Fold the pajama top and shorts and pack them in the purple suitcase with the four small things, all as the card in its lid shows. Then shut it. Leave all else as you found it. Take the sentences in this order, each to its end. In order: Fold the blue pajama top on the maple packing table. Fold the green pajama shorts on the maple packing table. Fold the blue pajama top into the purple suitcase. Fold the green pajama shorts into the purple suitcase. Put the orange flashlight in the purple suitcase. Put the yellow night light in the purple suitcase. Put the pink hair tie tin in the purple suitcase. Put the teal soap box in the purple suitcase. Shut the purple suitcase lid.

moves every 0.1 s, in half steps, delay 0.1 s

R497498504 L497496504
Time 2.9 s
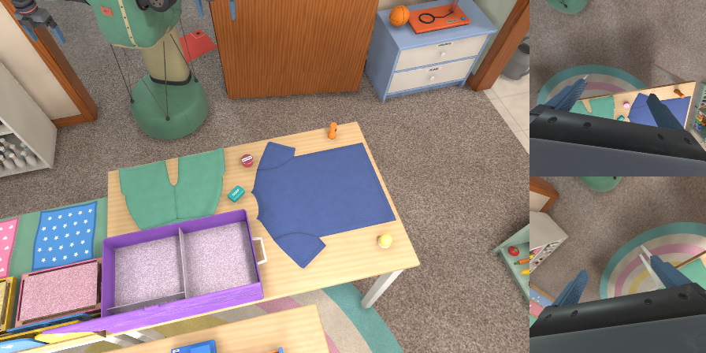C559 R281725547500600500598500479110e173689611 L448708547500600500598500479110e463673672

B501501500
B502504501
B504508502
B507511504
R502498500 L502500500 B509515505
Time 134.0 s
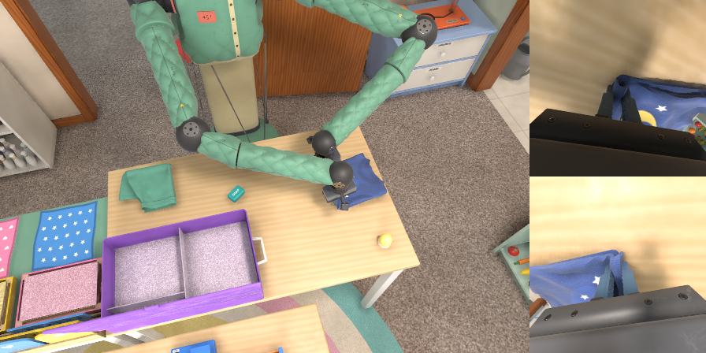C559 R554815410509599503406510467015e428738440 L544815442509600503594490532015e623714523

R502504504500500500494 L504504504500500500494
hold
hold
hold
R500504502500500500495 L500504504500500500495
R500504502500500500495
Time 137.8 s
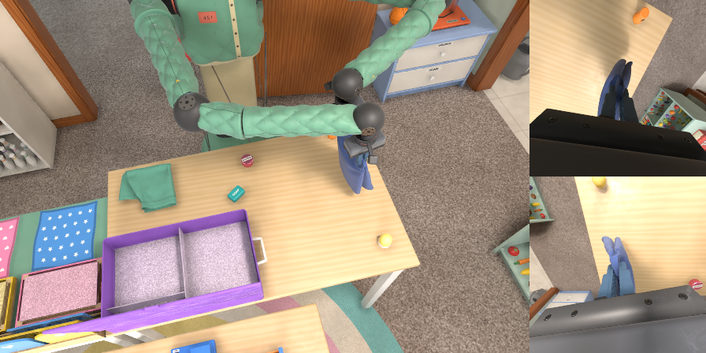C559 R565748413509600504406510468008e435703435 L555748446509600503594490532009e631687540

hold
hold
hold
L496496504
hold
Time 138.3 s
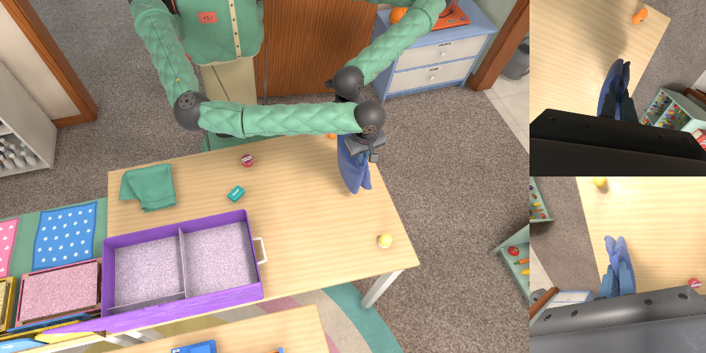C559 R565748413509600504406510468008e435703435 L555748446509600503594490532009e631687540

hold
hold
R498496502
hold
hold
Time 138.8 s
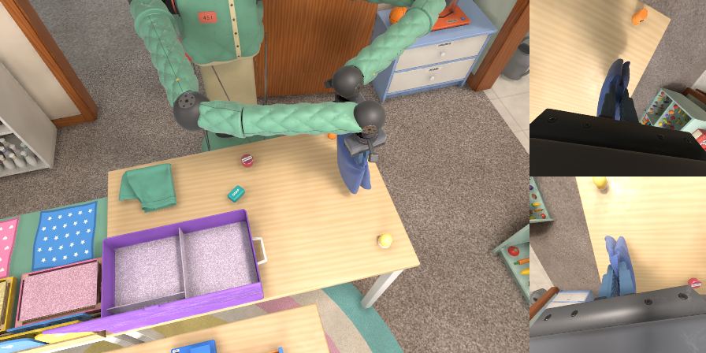C559 R565747413509600504406510468008e435703435 L555747446509600503594490532009e631687540

hold
hold
hold
hold
hold
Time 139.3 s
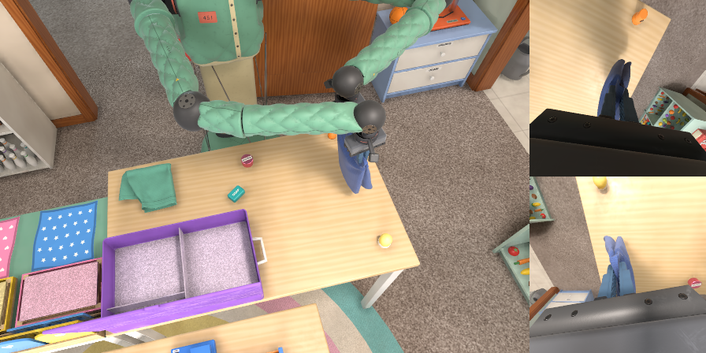C559 R565747413509600504406510468008e435703435 L555747446509600503594490532009e631687540

hold
R482478496498506500500 L490478499500506500500
R469458491498512498500 L482458494500512500500
R459452484500514498500 L475452489500514498500
R456454482502516498500e485496492 L473456487500516498500
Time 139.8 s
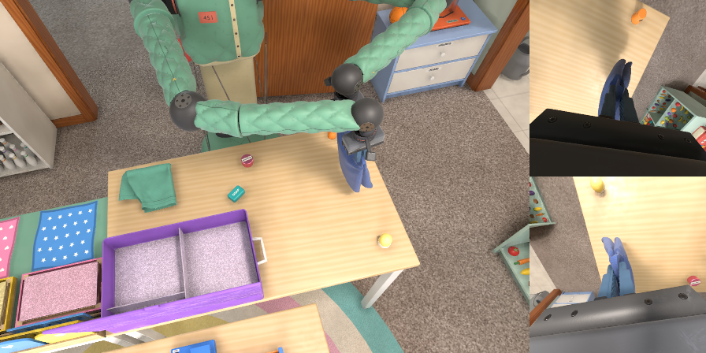C559 R562744412510599502405510472008e432701434 L554743445509600503595490528009e631686539

R454458479500516498500 L473462485500516498500
R452464479500518500500 L474464481500518498500
R450470477500518500500 L470468479500520498500e484486460
R446476477500518498500 L468474479500520498500e482488458
R436480472500522498500 L464480474500522498500e478490454
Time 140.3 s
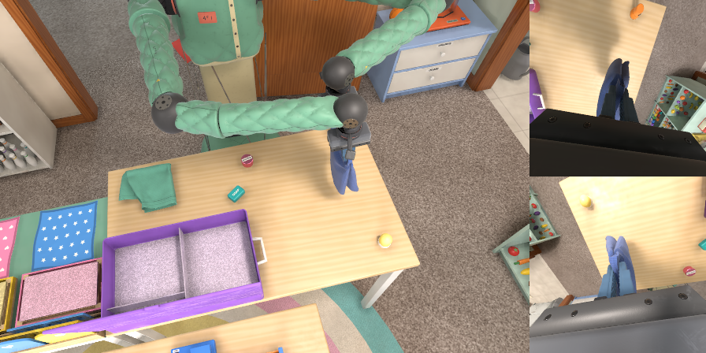C559 R550734406511599501401511487008e420698430 L547734440512599501598488513008e627682531

R433484469500522498500 L459484470500522498500
R427484465500524498500 L453484463500524498500
R420484460500526496500 L450484457500528498500
R416488457500526496500 L448486453498528496500
R410488453500530496500 L445488448498530496500
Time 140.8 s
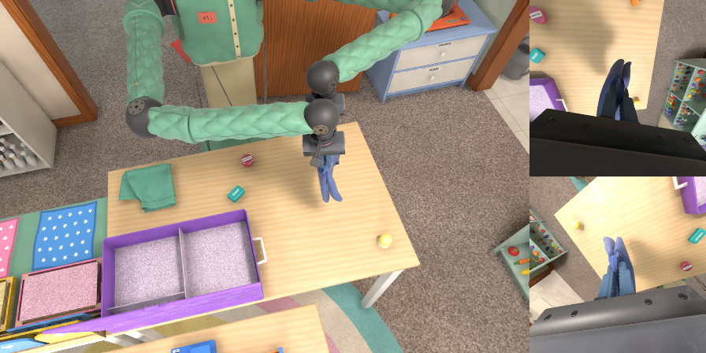C559 R531730396514599499401514509008e402697426 L536730431513599499599487491008e621679517

R410486453498530496500 L443488446498530496500
R408488453498530498500 L441490444498530496500e447492426
R408490453498528498500 L442490440498530496500e449494431
R408492453498528496500 L442490438496530496500e446498432
R412494453498530496500 L442494438496530496500e444500434
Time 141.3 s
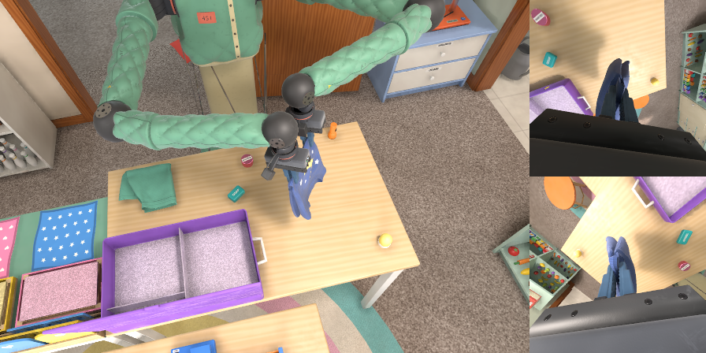C559 R507728383516598493408517535008e379698425 L520728415516599494592483464008e608676499

R414496453498530496500 L442494438496528496500e442502436
R418494454498528496500 L444494436496528496500e438504436
R416494453498528498500 L444496436496528496500e436504437
R416494453498528498500 L444496432496528498500e434502439
R416496451496528498500 L443496430496530498500
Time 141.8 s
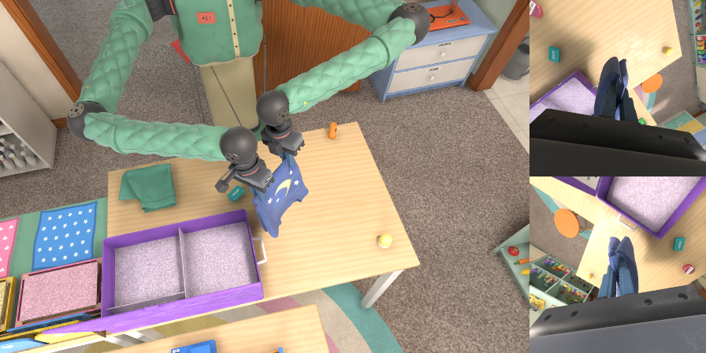C559 R483727370517598487422521558008e360699427 L505727397517598488579479442008e593674484

R417496450496528498500 L441496428496530496500
R418498452496528496500 L441498426494528495500
R422498452496528496500 L443496426494528497500
R428496453496526498500 L447494428494526497500
R432494455494524499500 L451494431494526497500e424506452
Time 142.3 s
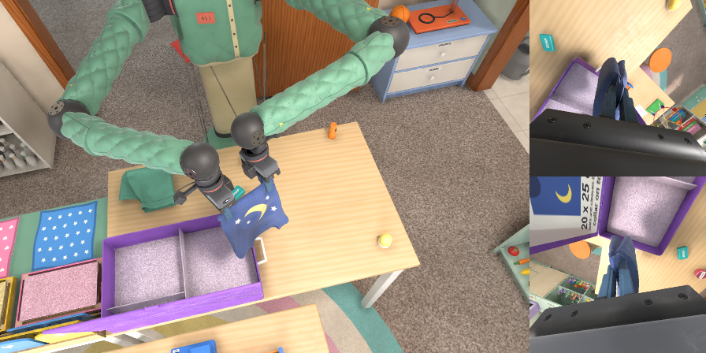C559 R461727356516597480440525576008e346700430 L489727376516597481560475424008e576674471

R436496459494524499500 L454496433494524497500e428504459
R443496462496524498500 L458496438494524497500
R453496465496520498500 L463496444494522497500
R459498468496518500500 L469498449494518499500
R463500470496518500500 L473500451494518499500
